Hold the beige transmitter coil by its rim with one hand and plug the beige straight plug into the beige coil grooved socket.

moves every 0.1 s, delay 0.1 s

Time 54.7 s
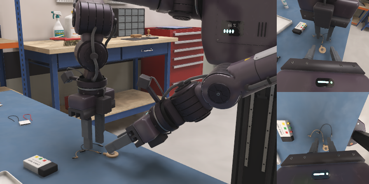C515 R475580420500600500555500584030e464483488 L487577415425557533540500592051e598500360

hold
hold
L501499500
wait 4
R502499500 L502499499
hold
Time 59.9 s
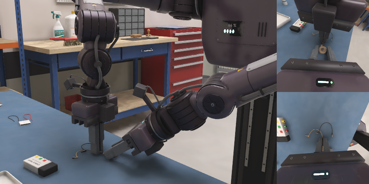C515 R477584419500600500555500584003e464486486 L485583416424558531538500593029e595504361

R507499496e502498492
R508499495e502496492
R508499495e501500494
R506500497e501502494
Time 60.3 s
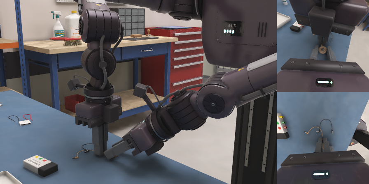C515 R479584418500600500555500583004e465485484 L485583415425558531538500593029e595504361

R506499498 L500499502
R506499498 L499499502500501501500
hold
hold
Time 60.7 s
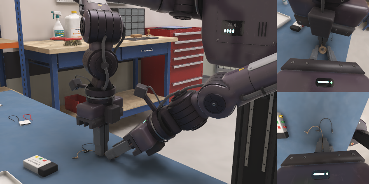C515 R480584417499600501556500583003e465485483 L486583415425558531538500592029e595504361

R504499498
R503499499
R500499501
R498499503
R497499504
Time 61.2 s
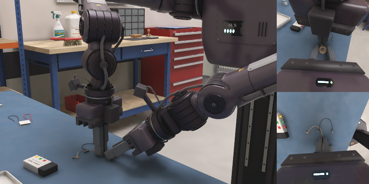C515 R479584417500600500555500583003e465485483 L485583415425558531538500592029e595504361

R498500503 L501499501
hold
R500500501500500500512
hold
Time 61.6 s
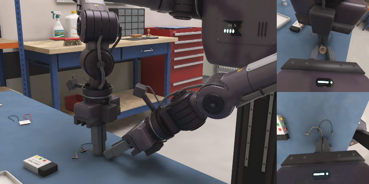C515 R478584418500600500555500583003e465485484 L485583416424557532539500592029e595504361

hold
hold
hold
hold
hold
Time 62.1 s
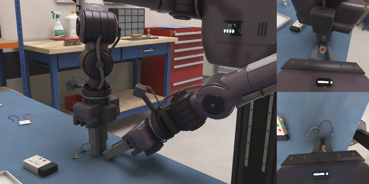C515 R478585418500600500555500583015e465485485 L485583416424557532539500592029e595504361

R500499501
R498499503
R497499503
R498499503
R499499502
